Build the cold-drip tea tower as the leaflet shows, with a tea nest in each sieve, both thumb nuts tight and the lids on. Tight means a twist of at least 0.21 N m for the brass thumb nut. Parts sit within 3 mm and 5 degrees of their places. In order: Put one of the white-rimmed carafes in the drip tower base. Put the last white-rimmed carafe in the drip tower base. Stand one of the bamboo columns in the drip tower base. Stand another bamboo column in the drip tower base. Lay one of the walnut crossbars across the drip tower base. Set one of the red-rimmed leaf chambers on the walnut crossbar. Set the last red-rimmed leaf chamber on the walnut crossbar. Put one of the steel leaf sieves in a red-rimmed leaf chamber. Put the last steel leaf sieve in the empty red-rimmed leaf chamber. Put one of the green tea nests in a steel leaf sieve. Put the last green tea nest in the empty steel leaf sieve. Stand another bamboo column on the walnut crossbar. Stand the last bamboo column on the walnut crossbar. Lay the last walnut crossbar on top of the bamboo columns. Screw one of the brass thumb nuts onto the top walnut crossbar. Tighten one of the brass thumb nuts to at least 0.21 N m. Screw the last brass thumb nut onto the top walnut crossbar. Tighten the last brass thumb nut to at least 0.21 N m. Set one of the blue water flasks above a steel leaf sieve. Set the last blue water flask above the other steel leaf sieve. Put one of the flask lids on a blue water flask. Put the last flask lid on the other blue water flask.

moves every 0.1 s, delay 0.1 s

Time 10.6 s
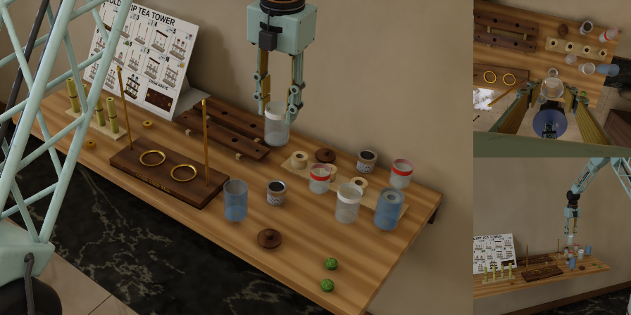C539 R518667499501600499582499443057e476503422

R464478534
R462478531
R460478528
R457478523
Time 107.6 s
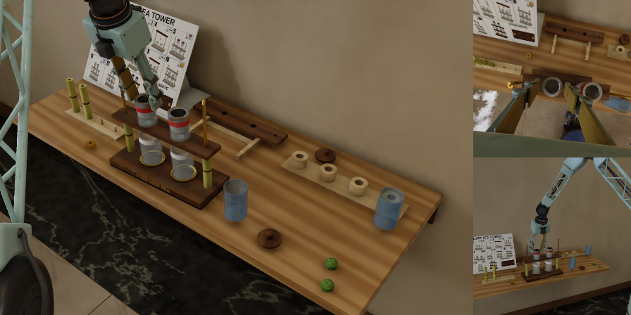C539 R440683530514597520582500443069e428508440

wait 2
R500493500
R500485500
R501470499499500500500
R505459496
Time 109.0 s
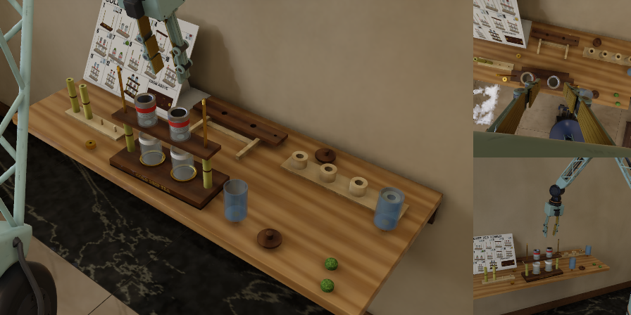C539 R462654512510598517582501443065e441488414

R546504465497500500500
R545505465496500500496
R545508466496501500500
R545509466497501500500
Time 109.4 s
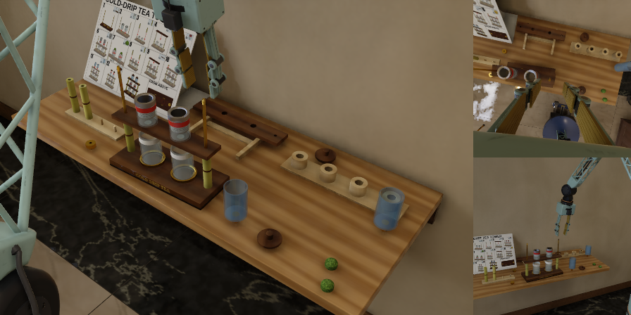C539 R482655497508599515583501444061e452485407

R544510465497500500500
R544511466497500500496
R544514466497501500500
R544516466497501500500
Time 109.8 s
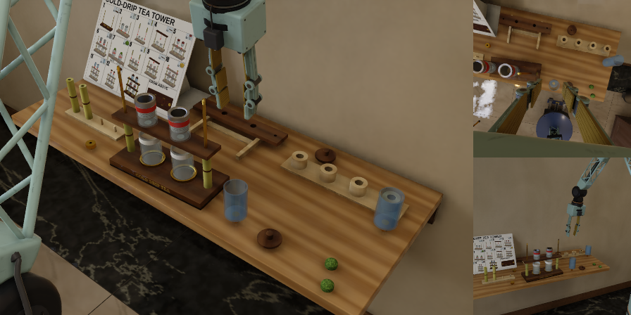C539 R500659482506599512582502443057e463485402

R543517467497500500500
R542520467496500500496
R541524468
R540526469497500499500
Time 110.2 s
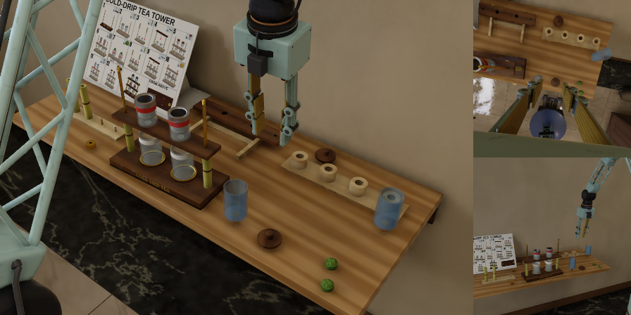C539 R521667466504600509582502443053e480489400

R538530470497500499500
R537533472497501499500
R534538473497501500500
R531541476497500500497
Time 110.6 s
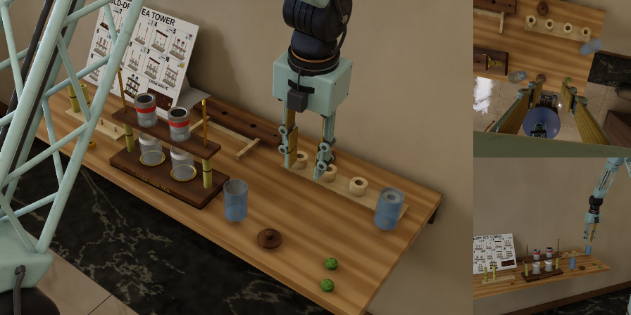C539 R537680453502600506582502443053e496498401

R527546479497500499497
R523548482498500499500
R518551486498500499500
R514553489498500499500
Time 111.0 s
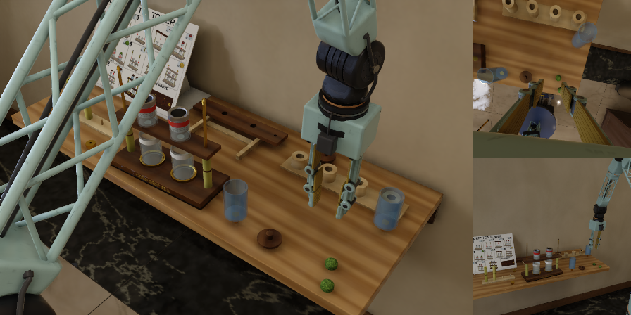C539 R548700444500600503582502443050e513512407

R509552494498500499500
R505547496
R502535499
R500522500
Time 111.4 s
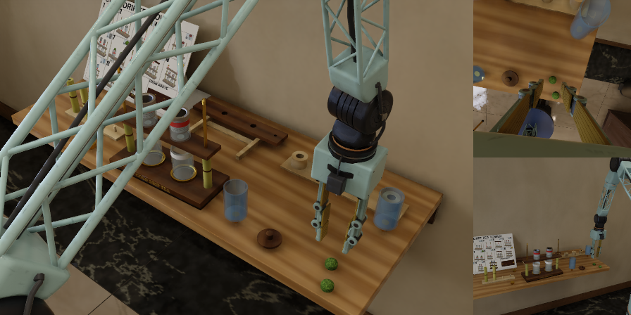C539 R551721442499600500582501443050e523527414

R500509500500500499500
hold
R500500500
hold
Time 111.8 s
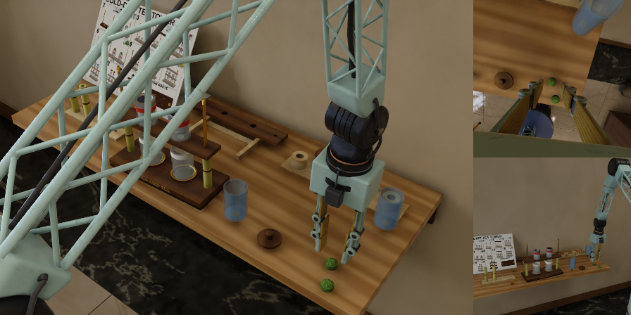C539 R552725441500600500582500443050e524529415

R500502501
R500505500
R500510500
R500517500
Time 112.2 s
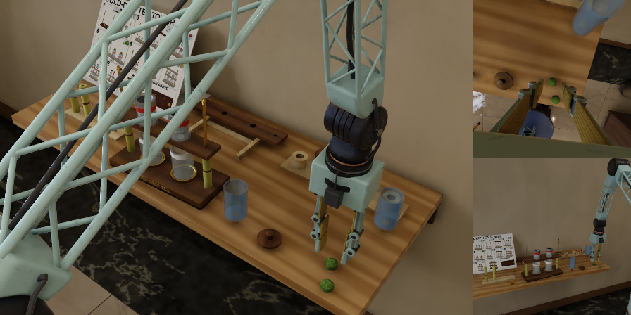C539 R551726442500600500582500443050e525530416

R500521501
R500518500
R500510500
R500504500
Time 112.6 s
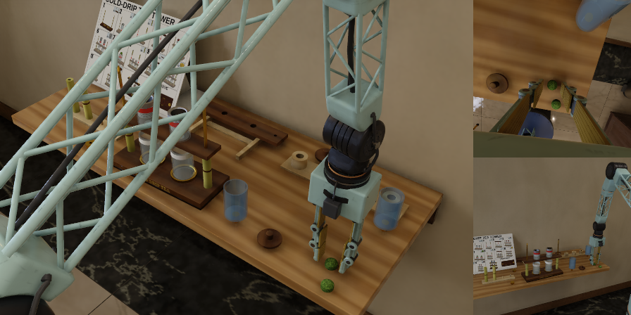C539 R552734442499600500582500443050e527536419

hold
hold
R500499500500500500473
R500500500
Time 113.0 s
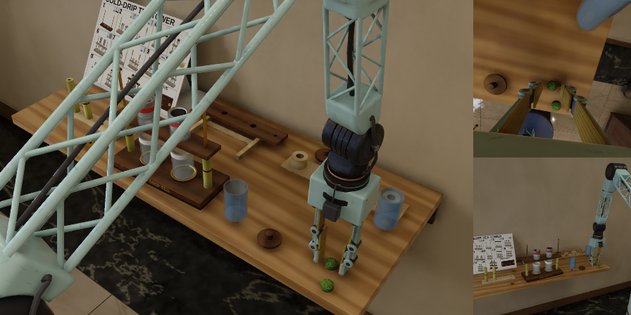C539 R552735442500600500582500443050e528537419

hold
hold
hold
hold
